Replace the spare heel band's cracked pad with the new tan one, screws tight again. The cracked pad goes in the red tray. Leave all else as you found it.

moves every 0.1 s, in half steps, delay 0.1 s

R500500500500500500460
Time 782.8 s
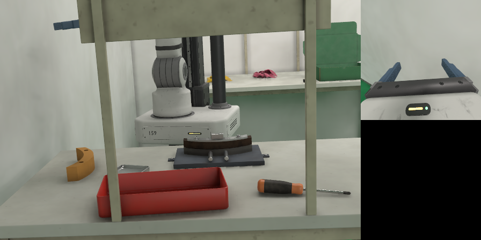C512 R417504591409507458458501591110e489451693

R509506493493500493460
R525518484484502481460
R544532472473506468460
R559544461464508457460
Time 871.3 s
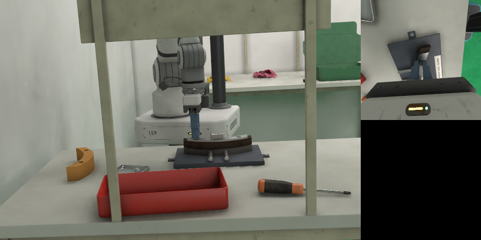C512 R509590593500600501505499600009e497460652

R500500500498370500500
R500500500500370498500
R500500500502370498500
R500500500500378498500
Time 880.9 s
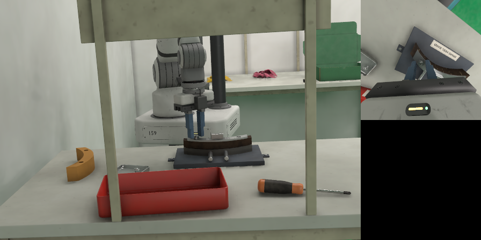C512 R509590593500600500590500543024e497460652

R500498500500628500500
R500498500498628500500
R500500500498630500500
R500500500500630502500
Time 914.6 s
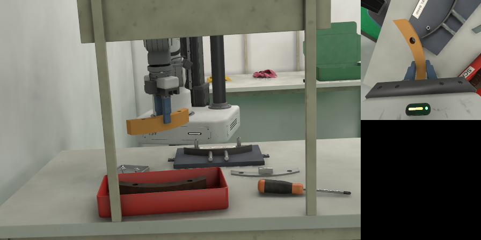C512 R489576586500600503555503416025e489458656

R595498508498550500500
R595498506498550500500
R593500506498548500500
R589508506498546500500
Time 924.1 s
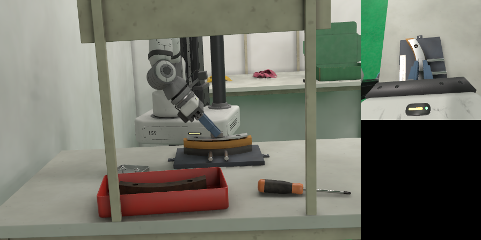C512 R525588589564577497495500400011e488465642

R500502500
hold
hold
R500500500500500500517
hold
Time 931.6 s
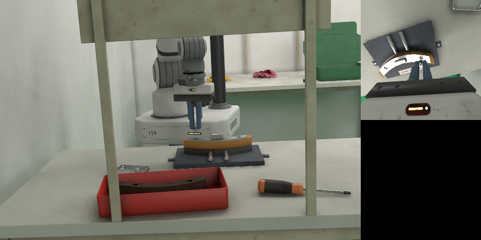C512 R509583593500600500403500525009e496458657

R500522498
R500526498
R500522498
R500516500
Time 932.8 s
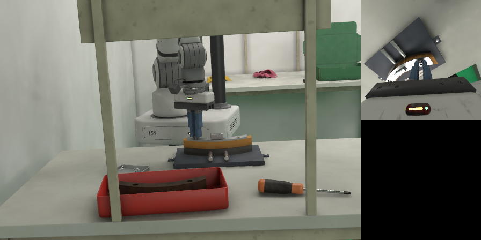C512 R509589593500600500422500563009e497460652

R502502500500630500500
R502502500500630500500
R502502500500630500500
R502502500500632502500
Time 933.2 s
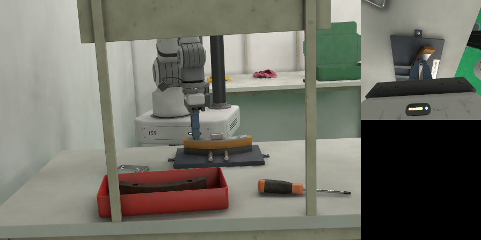C512 R509589593500600500500500600009e497460652

R502502498500632502500
R502502498498632500500
R502502498498630500500
R502502498498630500500
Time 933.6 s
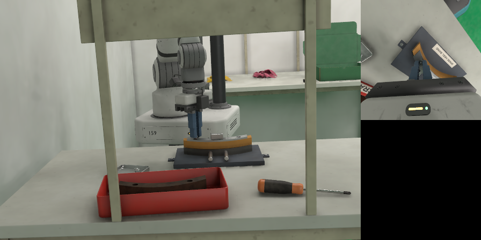C512 R509590593500600500578500562009e497460652

R502502498500630500500
R502502498500632500500
R502502498500632502500
R502502498500632502500
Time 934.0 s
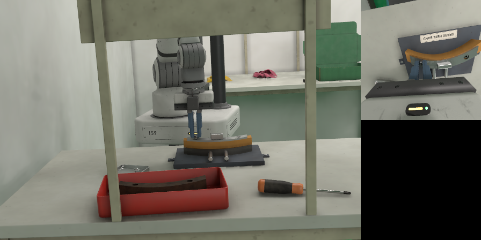C512 R509590593500600500597500478009e497460652

R500502498498630502500
R500502498498630500500
R500502498498630500500
R500502498500632500500
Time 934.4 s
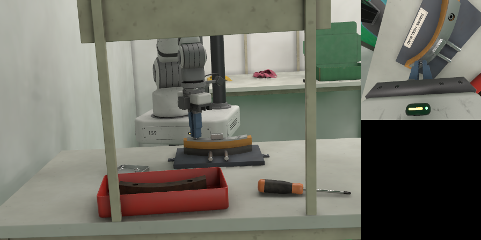C512 R509590593500600500544500410009e497460652

R500502498500632502500
R500502498498632502500
R500502498498630502500
R500502500498622500500
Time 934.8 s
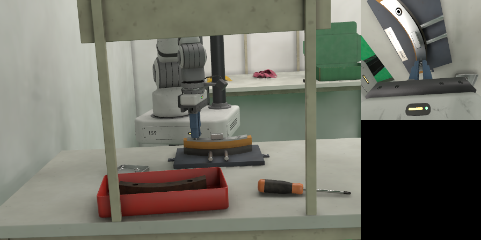C512 R509590593500600500457500410009e497460652

R500502500500582500500
R500502500500536500500
hold
hold
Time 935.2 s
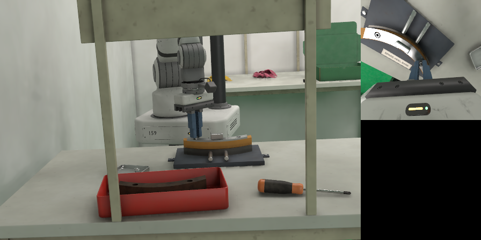C512 R509590593500600500421500439009e497460652

R500502500500500500515
hold
hold
hold
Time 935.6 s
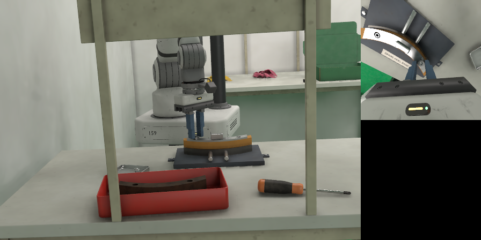C512 R509590593500600500421500439024e497460652

R500498500500492500500
R500498500500450500500
R500500500500404500500
R500500500500378500500
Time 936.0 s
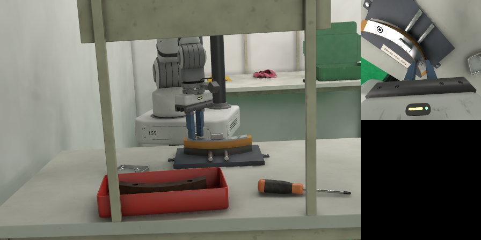C512 R509590593500600500435500424024e497460652

R500500500500372500500
R500498500500370498500
R500500500502370498500
R500500500502370500500
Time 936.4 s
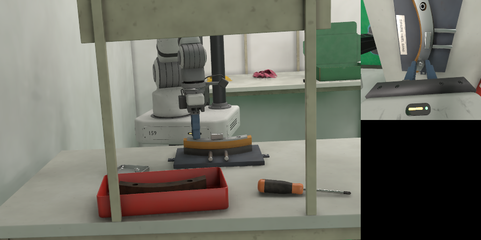C512 R509590593500600500518500402024e497460652

R500500500500370500500
R500498500500372498500
R500498500500372498500
R500500500500370500500
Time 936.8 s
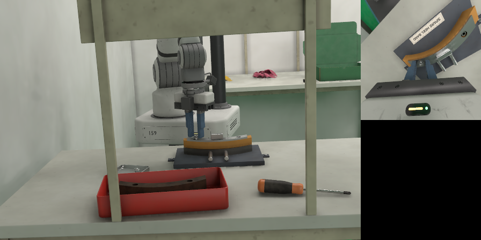C512 R509590593500600500588500452024e497460652

R500500500500370500500
R500500502502370500500
R500500500502370500500
R500500500500370498500
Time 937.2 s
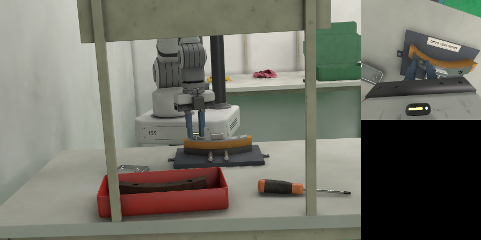C512 R509590593500600500592500539024e497460652

R500498500500372498500
R500498500500372498500
R500500500500370500500
R500500500500370500500
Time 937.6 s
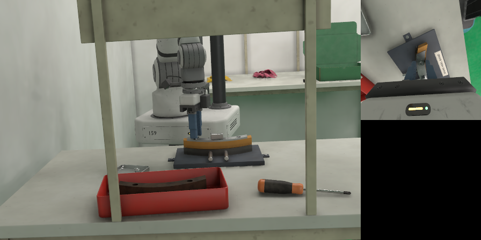C512 R509590593500600500527500596024e497460652

R500500500500370500500
R500498500500370498500
R500500500500370498500
R500500500500372500500
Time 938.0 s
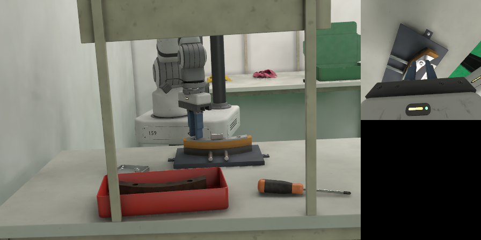C512 R509590593500600500441500581024e497460652

R500500500500380500500
R500498500500420500500
R500498500500466500500
R500500502
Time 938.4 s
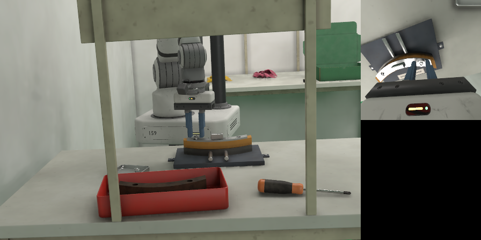C512 R509589593500600500403500526024e497460652

hold
hold
hold
R500500500500500500476
hold
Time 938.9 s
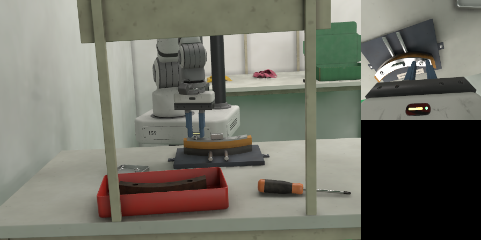C512 R509590593500600500403500525024e497460652

hold
hold
hold
hold
R502500500500508500500
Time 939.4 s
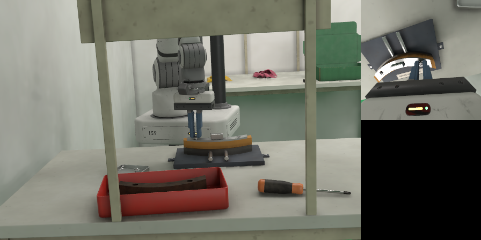C512 R509590593500600500403500525009e497460652

R502500500500550500500
R502500500500596500500
R502500500500624500500
R502500500500630500500
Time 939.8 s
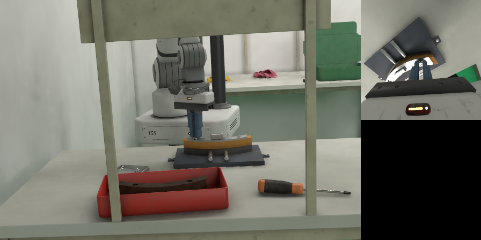C512 R509590593500600500422500563009e497460652

R502500500500630502500
R502500500500630502500
R502500500500632502500
R502500498498632500500
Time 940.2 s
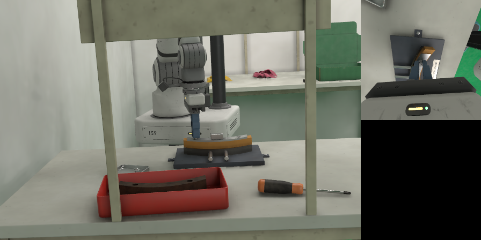C512 R509590593500600500500500600009e497460652

R502500498498632500500
R502500498498630500500
R502500498500630500500
R502500498500630500500
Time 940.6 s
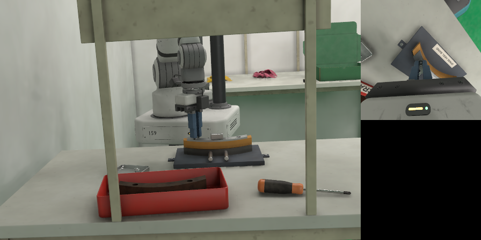C512 R509590593500600500578500562009e497460652

R502500498500632502500
R502500498498632502500
R502500498498632502500
R502500498498630500500
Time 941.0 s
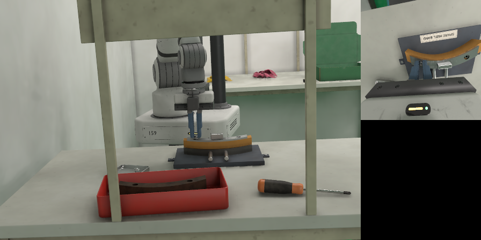C512 R509590593500600500597500478009e497460652

R500500498498630500500
R500500498498632500500
R500500498500632500500
R500500498500630500500
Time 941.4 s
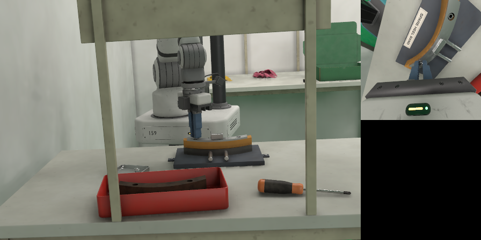C512 R509590593500600500543500410009e497460652

R500500498498630502500
R500500498498630502500
R500500498500628502500
R500500498500620500500
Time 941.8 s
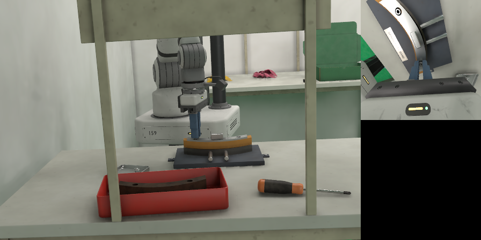C512 R509590593500600500456500410009e497460652

R500500500498580500500
R500500500498534500500
hold
hold
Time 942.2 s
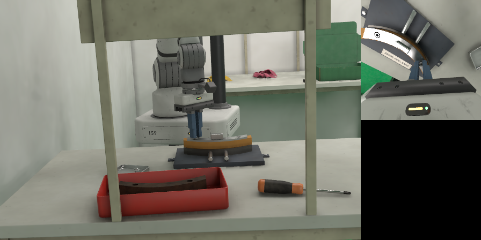C512 R509590593500600500421500439009e497460652

R500498500500500500515
hold
hold
R500500500
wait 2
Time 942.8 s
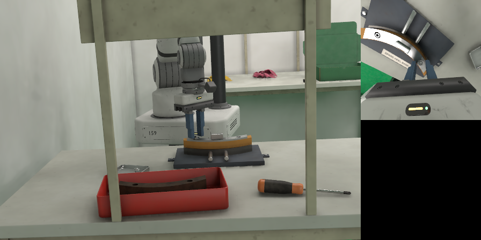C512 R509590593500600500420500439024e497460652

R500500500500492500500
R500500500500450500500
R500500500500404500500
R500498500500378500500
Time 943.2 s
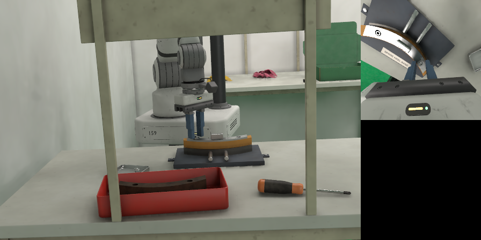C512 R509590593500600500428500430024e497460652

R500498500500372500500
R500500500502370500500
R500500500502370500500
R500500500502370498500
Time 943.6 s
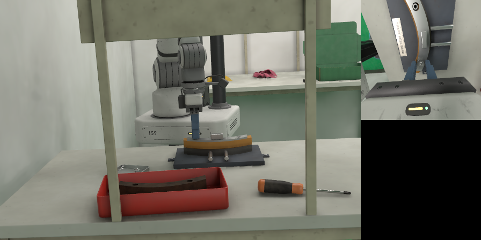C512 R509590593500600500507500400024e497460652

R500498500500370498500
R500500500500372498500
R500500500500372500500
R500500500500370500500
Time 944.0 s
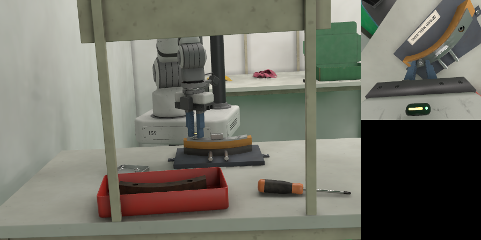C512 R509590593500600500582500443024e497460652

R500500500500370498500
R500500502502370498500
R500500500502370500500
R500500500500370500500
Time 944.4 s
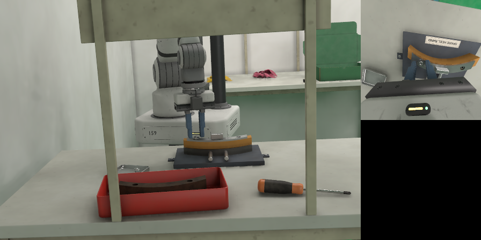C512 R509590593500600500596500528024e497460652

R500500500500372498500
R500498500500372498500
R500498500500370500500
R500500500500370500500
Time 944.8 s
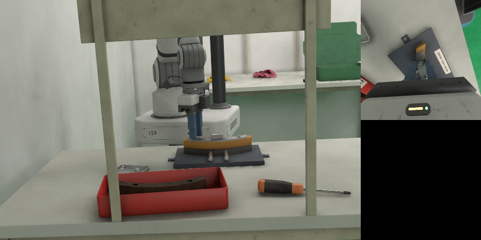C512 R509590593500600500538500592024e497460652

R500500502500370500500
R500500500500370498500
R500500500500370498500
R500500500500372498500
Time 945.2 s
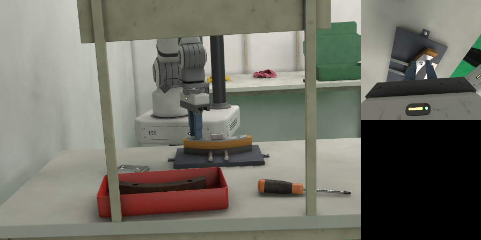C512 R509590593500600500451500587024e497460652

R500500500500380500500
R500500500500420500500
R500500500500466500500
hold
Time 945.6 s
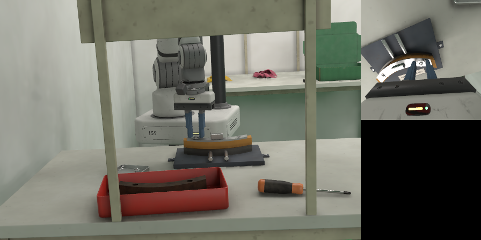C512 R509590593500600500404500528024e497460652

hold
R500498500500500500476
hold
hold
hold
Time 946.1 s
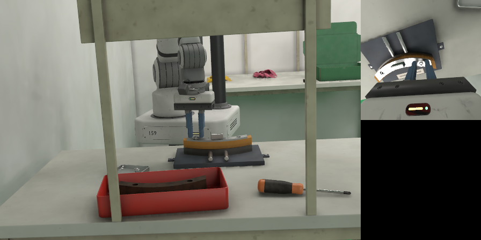C512 R509590593500600500403500525017e497460652

hold
hold
R502500500500508500500
R502500500500550500500
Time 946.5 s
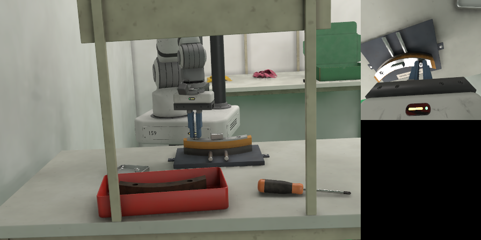C512 R509590593500600500403500525009e497460652

R502500500500596500500
R502500500500624500500
R502500500500630502500
R502500500500632502500
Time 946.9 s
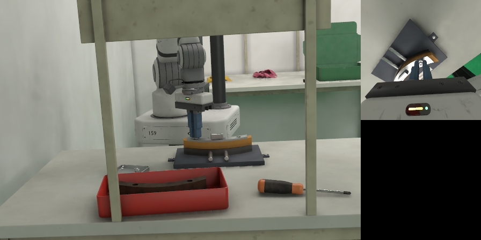C512 R509590593500600500438500578009e497460652

R502500500500632502500
R502500500500632500500
R502500498498630500500
R502500498498630500500
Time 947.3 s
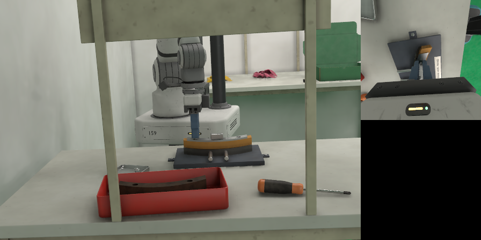C512 R509590593500600500523500597009e497460652

R502500498498630500500
R502500498500632500500
R502500498500632500500
R502500498500632502500
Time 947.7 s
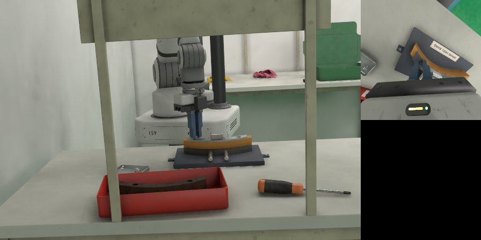C512 R509590593500600500590500543009e497460652

R502500498498632502500
R502500498498630502500
R502500498498630500500
R500500498500632500500
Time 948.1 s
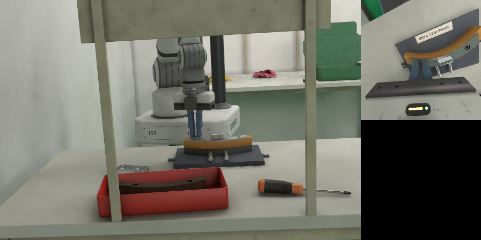C512 R509590593500600500590500457009e497460652

R500500498500632500500
R500500498498630502500
R500500498498630502500
R500500498500630502500
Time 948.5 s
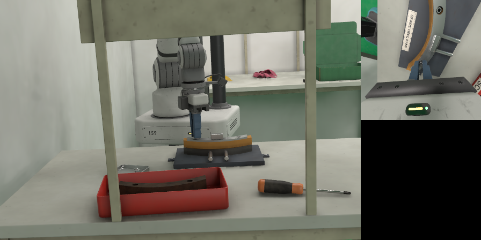C512 R509590593500600500522500402009e497460652

R500500498500630500500
R500500498500630502500
R500500500498622502500
R500500500498580502500
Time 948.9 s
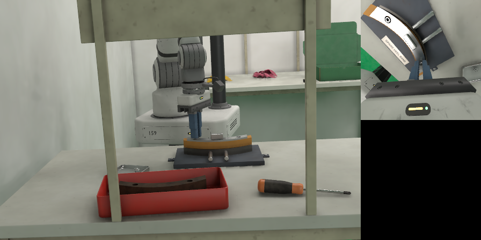C512 R509590593500600501438501422009e497460652

hold
R500500500500506500500
hold
hold
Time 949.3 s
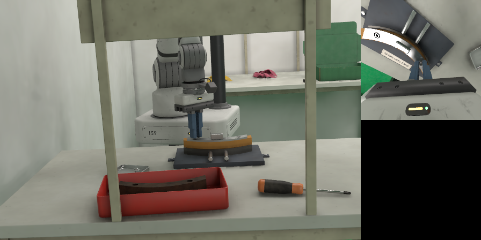C512 R509590593500600500420500440009e497460652

R500500500500500500515
hold
hold
hold
hold
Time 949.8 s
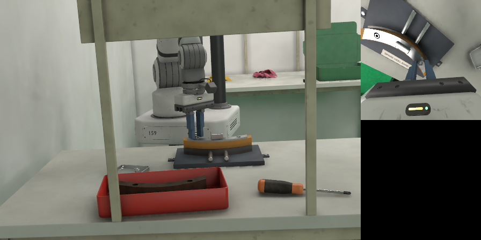C512 R509590593500600500420500440024e497460652

hold
R500500500500472500500
R500500500500426498500
R500500500500388498500
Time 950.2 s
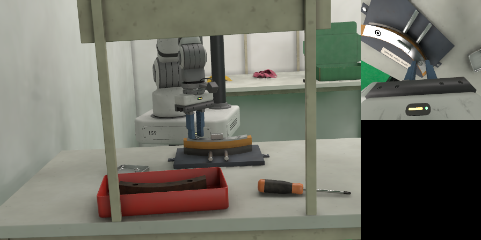C512 R509590593500600500428500430024e497460652

R500500500500374500500
R500500502500370500500
R500500502502370500500
R500498500502370498500
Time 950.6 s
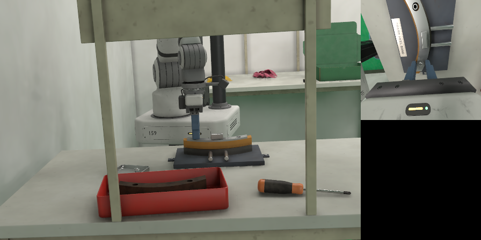C512 R509590593500600500507500400024e497460652

R500498498502370498500
R500500500500370498500
R500500500500370500500
R500500500500370500500
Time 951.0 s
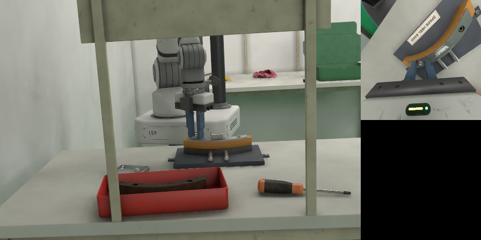C512 R509590593500600500582500443024e497460652

R500500500500372500500
R500500500500372498500
R500498500500370498500
R500498500500370500500
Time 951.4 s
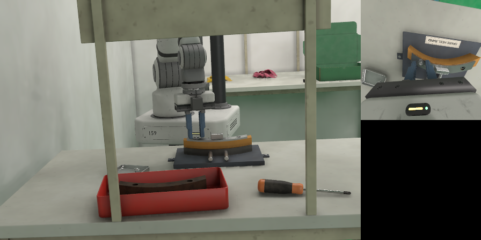C512 R509590593500600500596500528024e497460652

R500500500500370500500
R500500502500370500500
R500500500502370500500
R500500500500372500500
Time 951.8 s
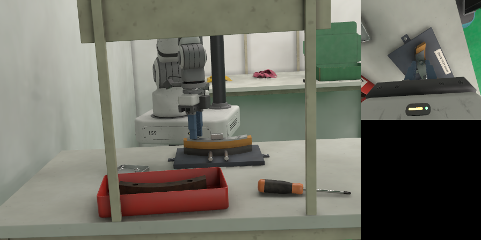C512 R509590593500600500537500593024e497460652

R500500500500372498500
R500500500500370498500
R498500500500370500500
R500500500500370500500
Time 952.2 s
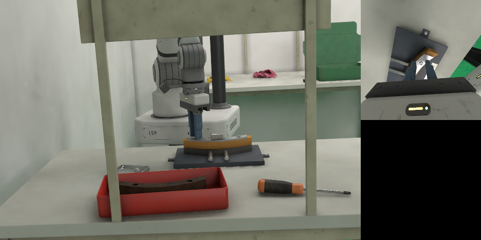C512 R509590593500600500451500587024e497460652

R500500502500370500500
R500498500500398500500
R500500500500446500500
hold
